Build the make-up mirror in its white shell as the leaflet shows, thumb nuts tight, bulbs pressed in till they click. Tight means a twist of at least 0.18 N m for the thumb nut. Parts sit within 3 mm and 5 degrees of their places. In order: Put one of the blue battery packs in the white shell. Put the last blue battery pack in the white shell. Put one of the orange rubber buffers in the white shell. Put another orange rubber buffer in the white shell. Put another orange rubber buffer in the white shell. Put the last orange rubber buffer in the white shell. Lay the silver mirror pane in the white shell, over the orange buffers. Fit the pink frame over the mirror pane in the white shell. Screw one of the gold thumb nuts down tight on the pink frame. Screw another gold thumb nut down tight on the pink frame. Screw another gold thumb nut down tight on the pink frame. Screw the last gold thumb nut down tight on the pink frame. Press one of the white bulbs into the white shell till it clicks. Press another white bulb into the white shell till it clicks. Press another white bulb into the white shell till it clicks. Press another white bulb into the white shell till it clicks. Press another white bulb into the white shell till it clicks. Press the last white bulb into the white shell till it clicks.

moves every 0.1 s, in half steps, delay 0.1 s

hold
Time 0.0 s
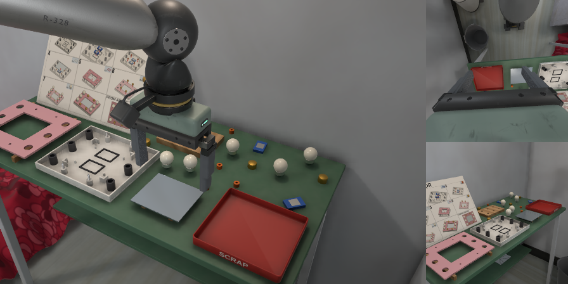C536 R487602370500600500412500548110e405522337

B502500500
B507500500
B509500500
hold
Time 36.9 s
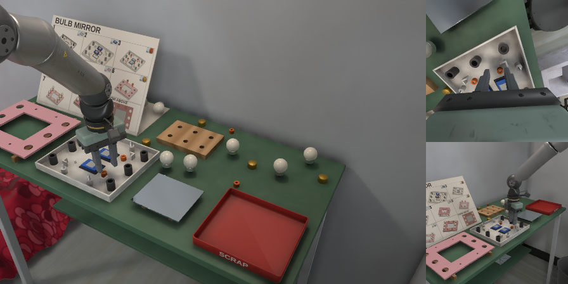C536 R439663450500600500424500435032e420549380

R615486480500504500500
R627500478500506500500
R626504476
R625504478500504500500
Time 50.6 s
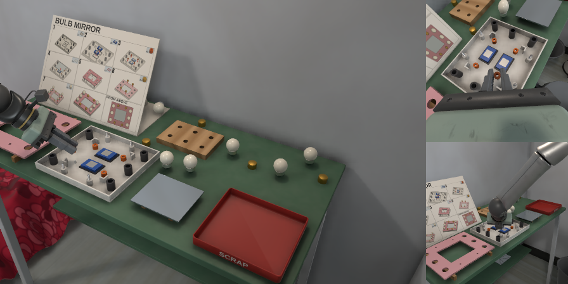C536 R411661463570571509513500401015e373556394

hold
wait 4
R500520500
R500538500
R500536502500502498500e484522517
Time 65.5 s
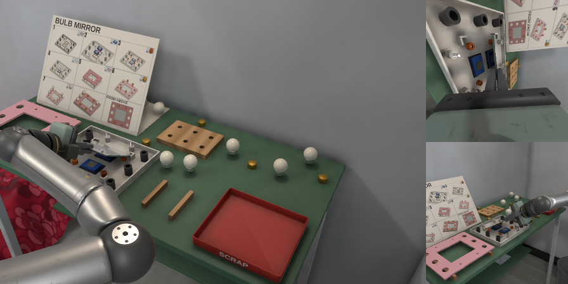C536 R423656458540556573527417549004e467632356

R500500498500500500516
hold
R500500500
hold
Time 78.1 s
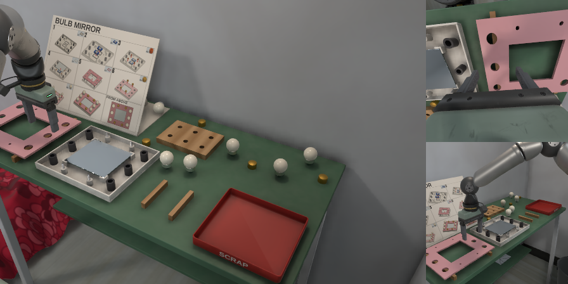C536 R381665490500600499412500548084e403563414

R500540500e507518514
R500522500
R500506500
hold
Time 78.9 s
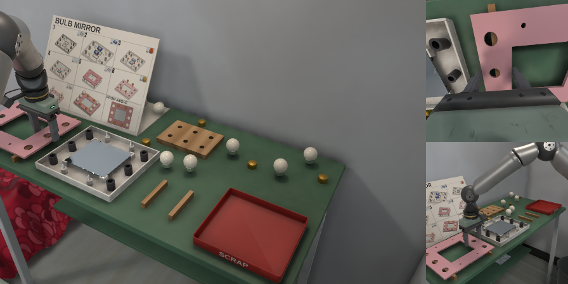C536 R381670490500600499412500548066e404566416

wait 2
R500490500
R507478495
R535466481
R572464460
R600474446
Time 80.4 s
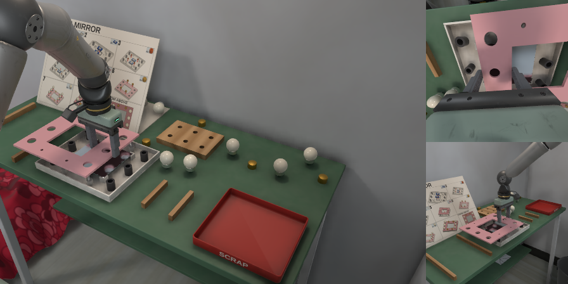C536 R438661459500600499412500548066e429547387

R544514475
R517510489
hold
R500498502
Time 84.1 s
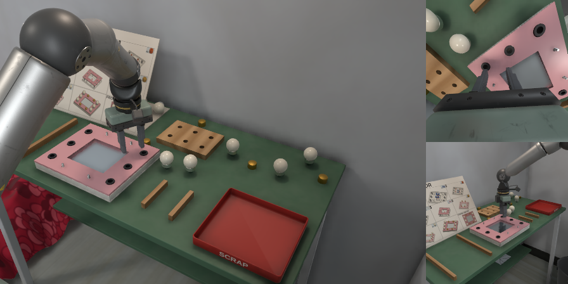C536 R450662469500600499426500432041e446560392

R510502547500402500500
R511502545500402500500
R511502545502402500500
R509504545502402500500e528552522
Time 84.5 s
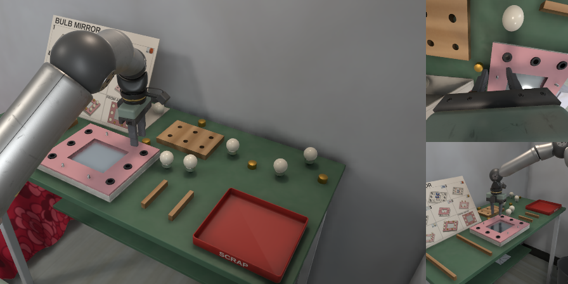C536 R452662480500600499493499400041e452570397

R509504545500406500500
R508506537500420500500
R506506528502440500500
R505504513502466500500
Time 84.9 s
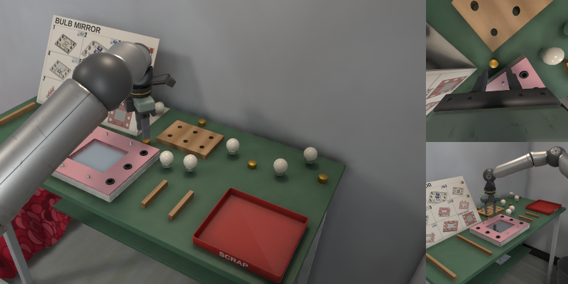C536 R454663489500600500556500417041e456580402

R499502504
hold
hold
hold
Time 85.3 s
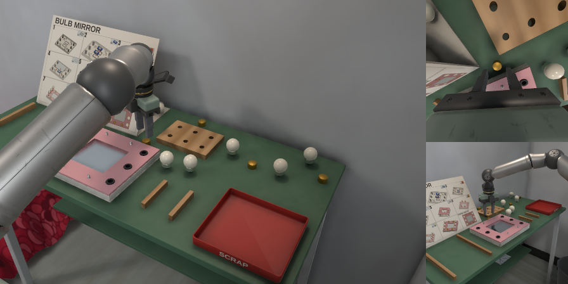C536 R454664490500600500563500423041e456581403

R500500500
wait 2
R502524500
R502548500
R502548500
R500534500
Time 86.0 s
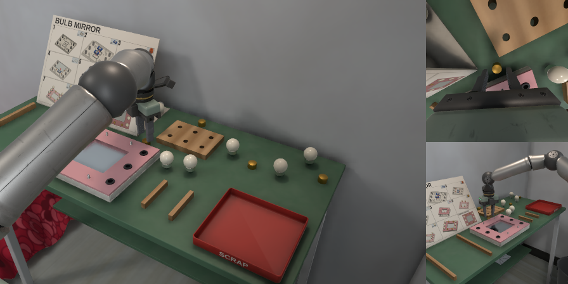C536 R454671490500600500563500423041e456584404

R500518500
R500506500
hold
R500500500500500500472
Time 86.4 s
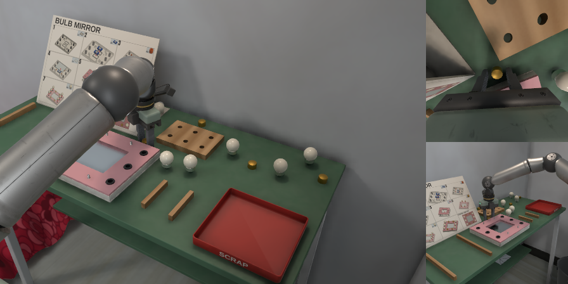C536 R454674490500600500563500423041e457585404

hold
hold
hold
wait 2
R500492500
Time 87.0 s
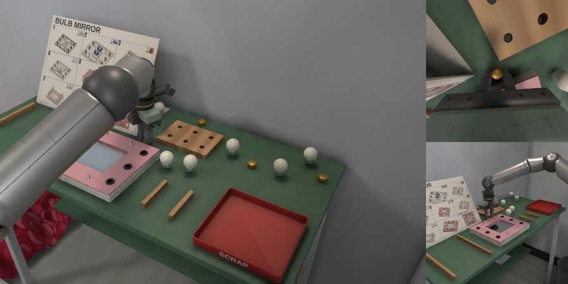C536 R454674490500600500563500423024e457585404

R498478498
R487448485
R474426470500498500500
R461446455498496500500e498448461
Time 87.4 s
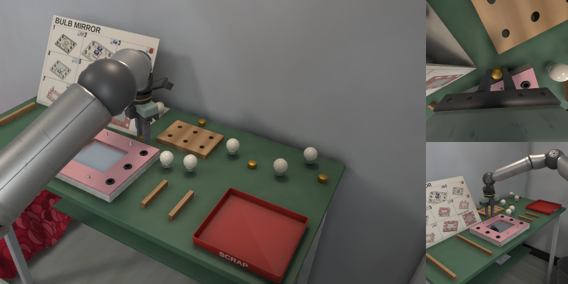C536 R451663486500600501564500423024e455577400

R458484450498496500500
R474500468
R490500490
hold
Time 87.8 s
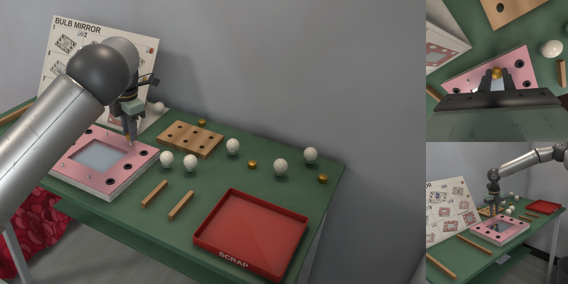C536 R445661479501600500565500424024e456571395

hold
hold
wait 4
R500510500
R498520498
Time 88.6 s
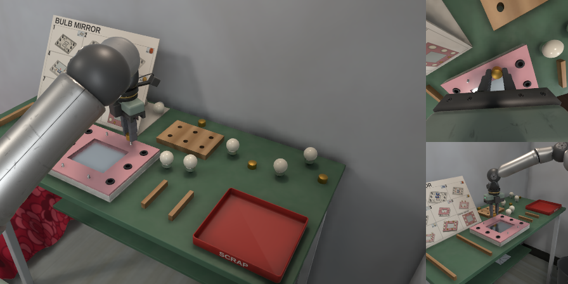C536 R445662479500600500565500424024e456572395

R498520500
R500516500
R500510500
hold
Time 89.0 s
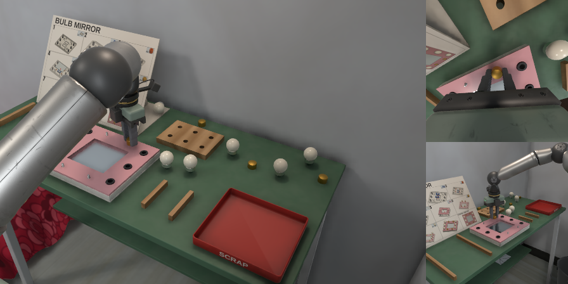C536 R445666479500600500565500424024e456573396

hold
R498502500500548502500
R498502500500598502500
R498502500500616500500
R498502500500616500500
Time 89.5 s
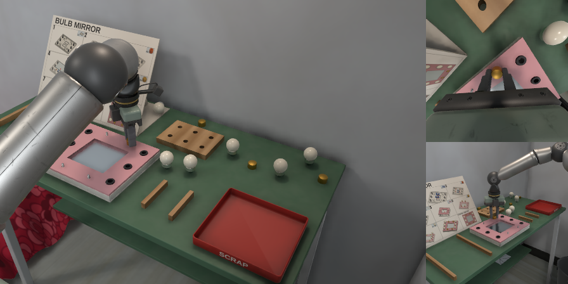C536 R445666479500600500522500403024e451569397

R498502500500616500500e472482508
R498502500500616500500
R498502500500616500500
R498502500500616500500
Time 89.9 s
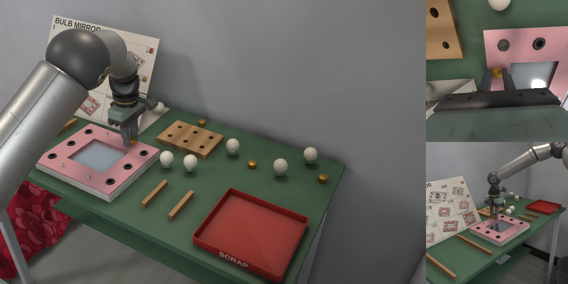C536 R445666479500600500438500422024e444565399

R498502500500616500500
R498502500500616500500
R498502500500614502500
R498502500500614502500e471492510
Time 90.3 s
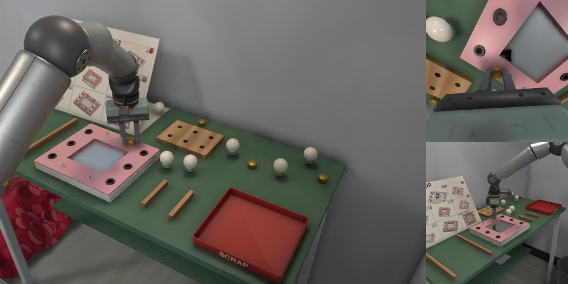C536 R446666480500600500400500500024e436562402

R498502500500616500500
R498502500500616500500
R498502500500616502500
R498500500500616502500
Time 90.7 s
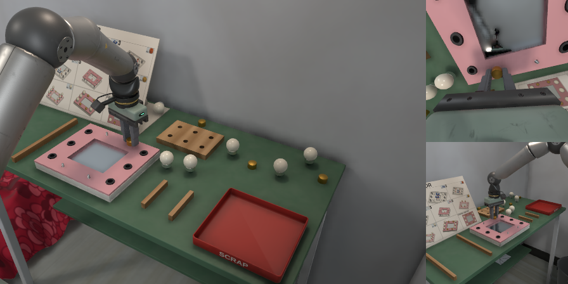C536 R446666479500600500437500578024e429560404

R498500500500616500500e471496510
R498500500500616500500
R498500500500614500500
R498500500500614500500
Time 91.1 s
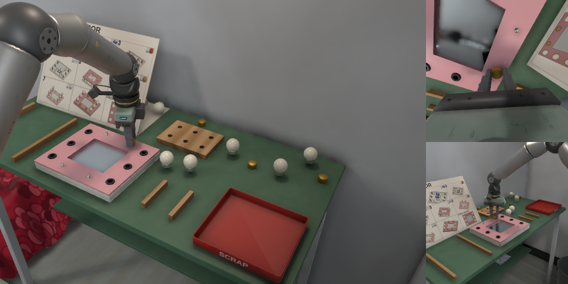C536 R446666479500600500522500598024e421559406

R498500500500616500500
R498500500500608500514
R498500500500566500511
R498500500500522500500
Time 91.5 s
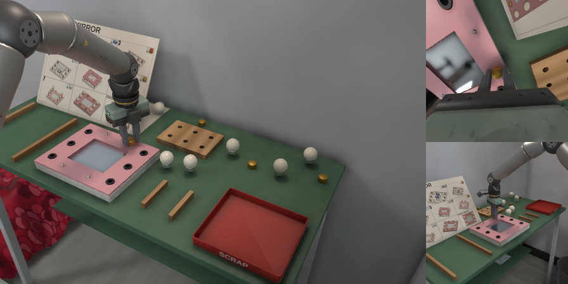C536 R445666479500600500586500551038e415559409

hold
hold
hold
R502502500500452500500
R500504502500404500500
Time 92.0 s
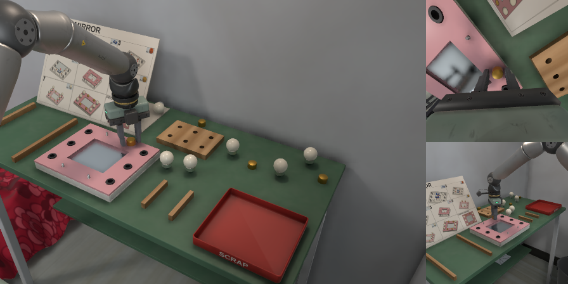C536 R445666479500600500585500552035e416559408

R500502500500388500500
R500500500500388500500e540498486
R502500500500388500500
R500500500500388500500
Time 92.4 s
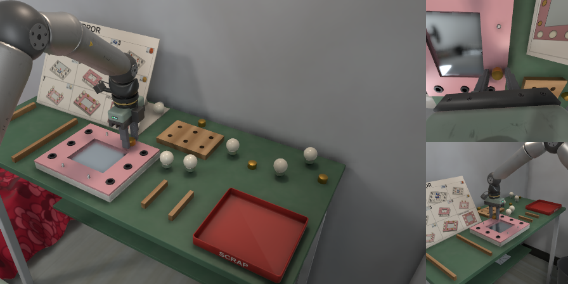C536 R446666479500600500517500599035e424559406

R498500500500388500500
R500500500500388502500
R500502500500390500500
R500502500500390500500
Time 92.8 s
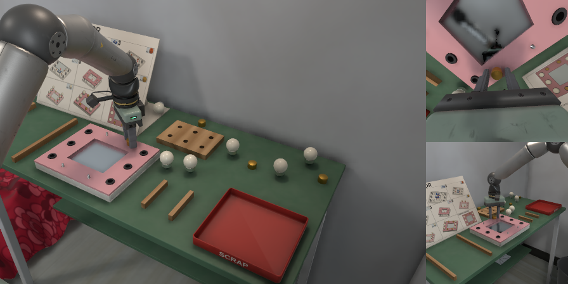C536 R445666479500600500436500576035e431560403

R500500500500388500500
R502500500500388500500e537512488
R500500500500388500500
R500500500500390500500
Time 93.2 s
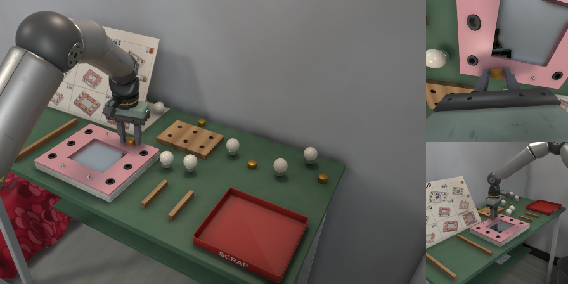C536 R445666479500600500400500500035e439563401

R500500500500388500500
R500500498500388500500
R500500500500390500500e537520490
R500500500500388500500
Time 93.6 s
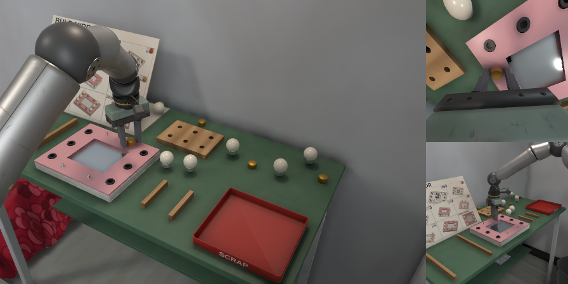C536 R445666479500600500435500424035e446566399

R502502500500388500500
R500500500500388500500
R500500500500390500500
R500500500500390500500
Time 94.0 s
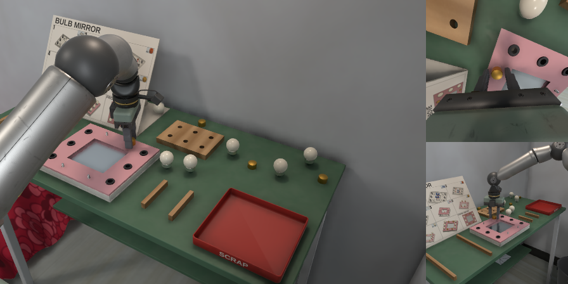C536 R445666479500600500516500401035e453571397

R500500500500388500500e533526491
R498500500500396500477
R500502500502438500500
R500500500502478500500
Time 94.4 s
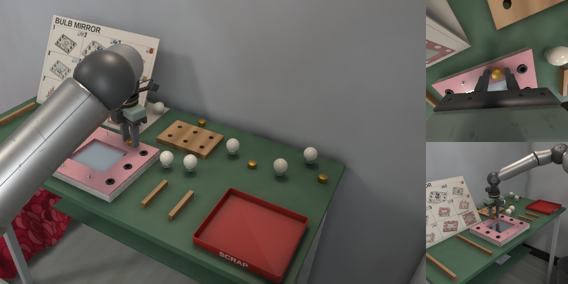C536 R445666479500600500581500441025e458575396

hold
hold
hold
R500500500500550500500
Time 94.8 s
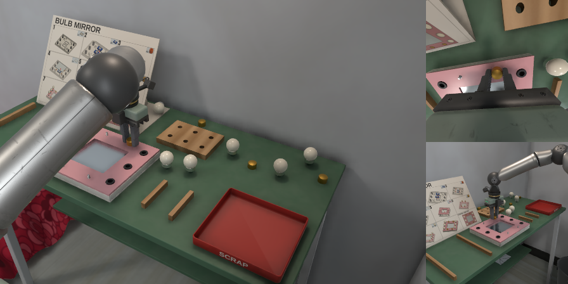C536 R446666479500600500583500445025e458575396

R500500500500600500500
R500500500500616500500
R500500500500616500500e472480508
R500500500500616500500
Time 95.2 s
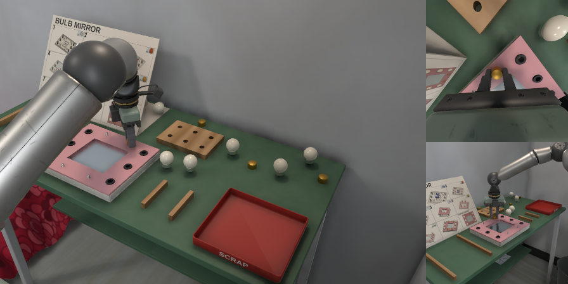C536 R445666479500600500516500401025e452570397

R500500500500616500500
R500500500500614500500
R500500500500616500500
R500500500500616500500
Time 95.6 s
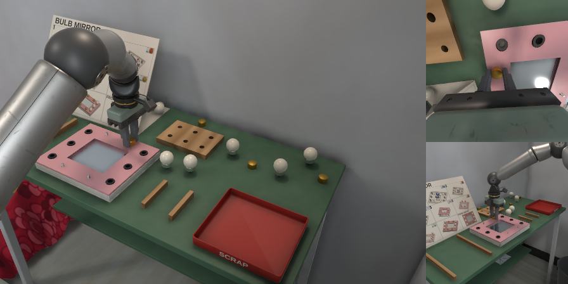C536 R445666479500600500433500426025e445565399

R500500500500614500500e471486510
R498500500500616500500
R498500498500616500500
R498500498500614500500
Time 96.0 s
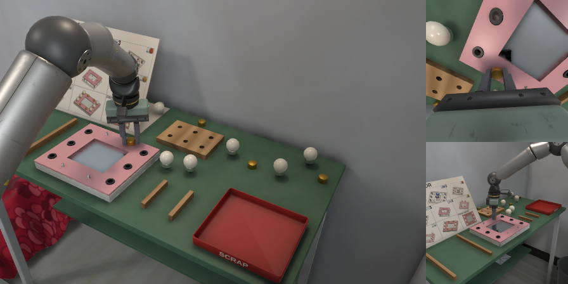C536 R446666480500600501400500507025e437562401

R498500500498614502500
R498500500498616502500
R498500500500616500500
R498500500500616500500e470494508
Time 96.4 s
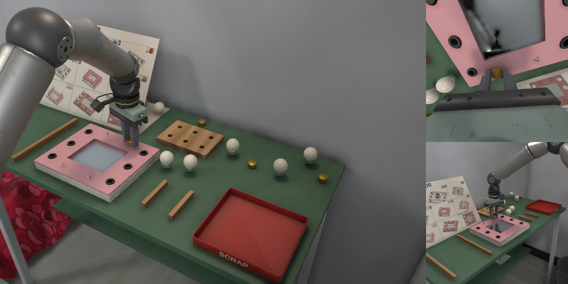C536 R446666479500600500443500582025e429560404

R498500500500616500500
R498500500500614500500
R498500500500614500500
R498500500500616500500
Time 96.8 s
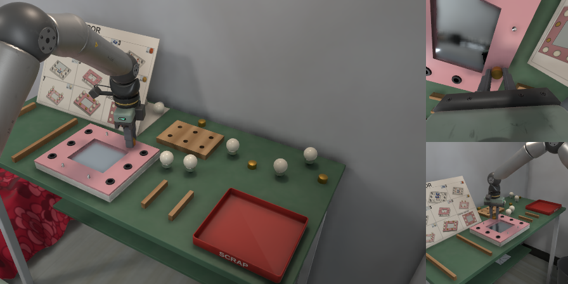C536 R446666479500600500528500596025e422559407

R498500500500616500500
R498500500500616500500
R498500502500616500500e471502512
R498500502500614500500
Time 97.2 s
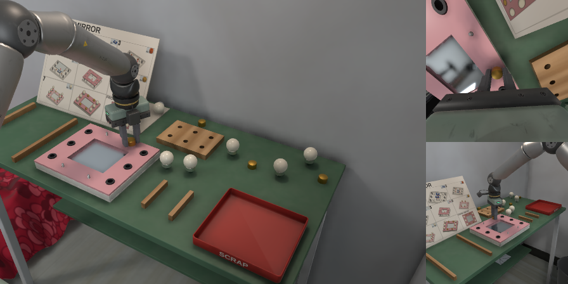C536 R446666479500600500593500538025e414560409

R498500502500606500514
R498498502500566500510
hold
R502500498
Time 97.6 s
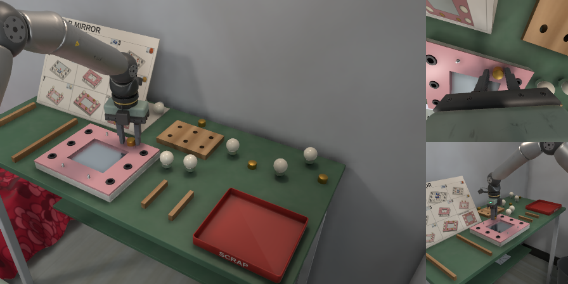C536 R445666480500600500599500487035e410560411

hold
hold
hold
R500502500500452500500
R500502500500402500500
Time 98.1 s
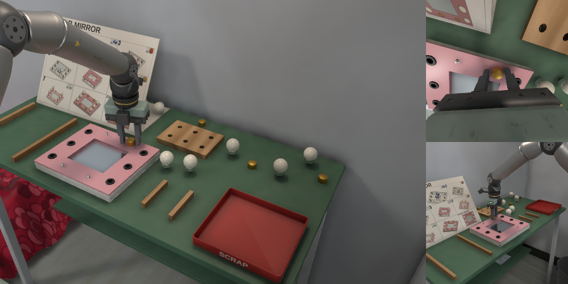C536 R445666479500600500600500502035e411560410

R500500500500388500500
R500500500500388500500
R500500500500386500500
R500500500500386500500e538500486
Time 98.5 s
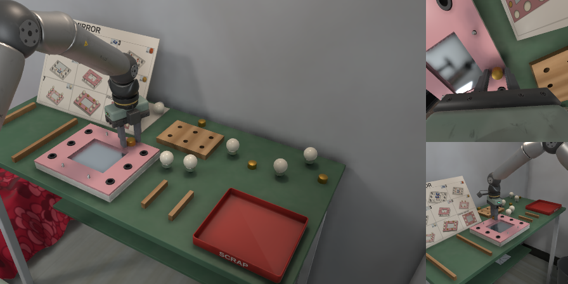C536 R445666479500600500562500579035e418559408

R500500500500388500500
R500498500500386500500
R500498500500386500500
R500500500500388500500
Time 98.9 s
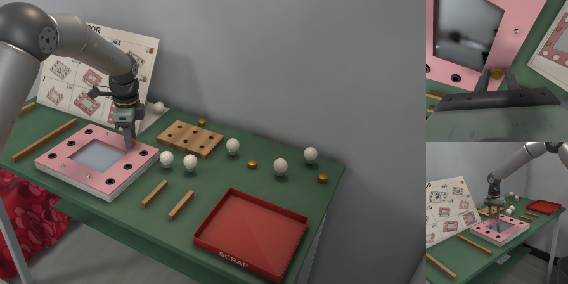C536 R445666479500600500479500598035e426559405

R500502500500388500500
R500502500498386500500e539508488
R500500500498386500500
R500500500500386500500
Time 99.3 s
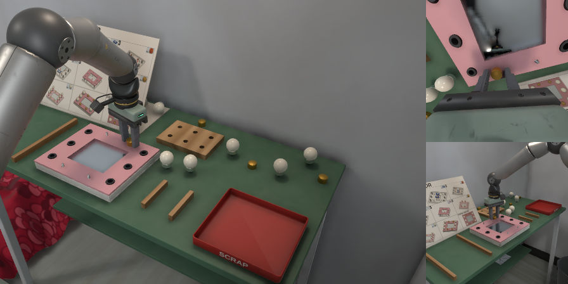C536 R445666479500600500411500546035e434561403

R500500500500386500500
R500500498500388500500
R500500500500388502500
R500500500500386500500
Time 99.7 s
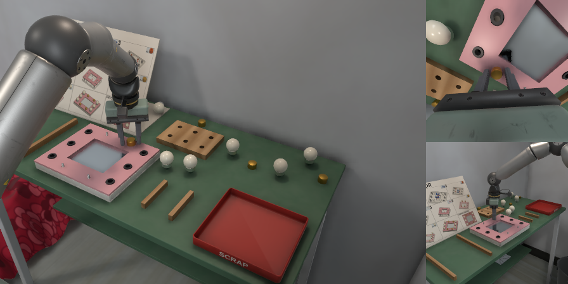C536 R445666479500600500408500461035e441564400

R500502500500388500500e537520490
R498500500500388500500
R502500500500386500500
R500500502500394500477
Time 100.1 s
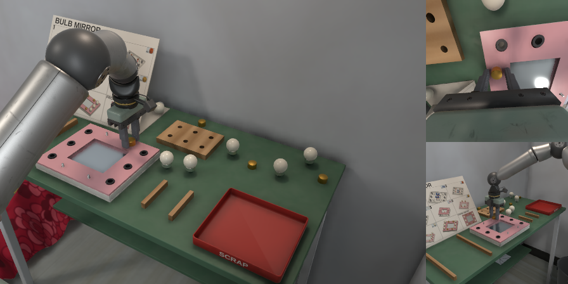C536 R445666479500600500471500404035e449568398

R500502500500436500500
R500500500500478500500
hold
R500500500500510500500
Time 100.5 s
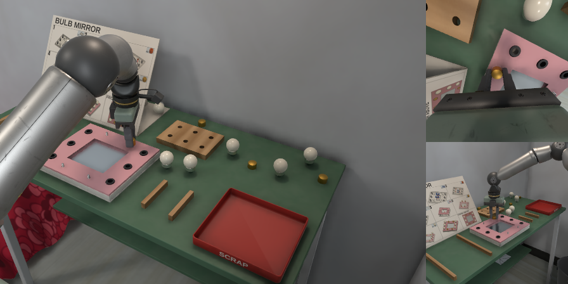C536 R445666479500600500500500400024e451569398

R500502500500550500500
R500502500500594500500
R500502500500614500500e472482508
R500500500500616500500
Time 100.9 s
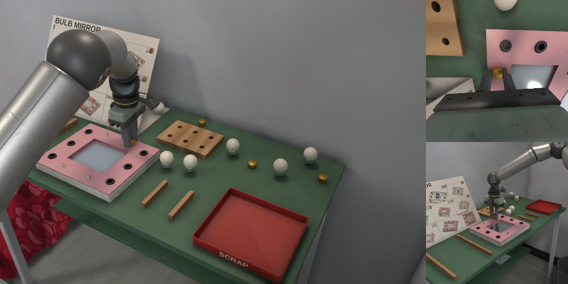C536 R445666479500600500443500418024e446566399

R500500500500616500500
R500500500500616500500
R498500500500614500500
R498500498498616500500
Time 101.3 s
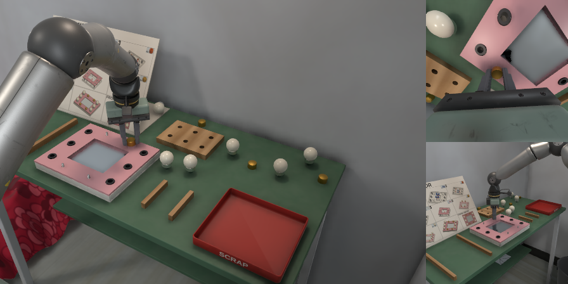C536 R446666480500600501400500493024e438562401

R498500498498616500500e469490510
R498500500500616500500
R498500500500616500500
R498500500500614500500
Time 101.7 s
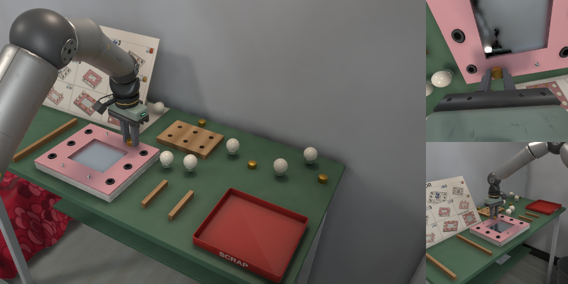C536 R446666479500600500433500574024e431560404

R498500500500614500500
R498500500500616500500
R498500500500616500500
R498500500500616500500e471500510
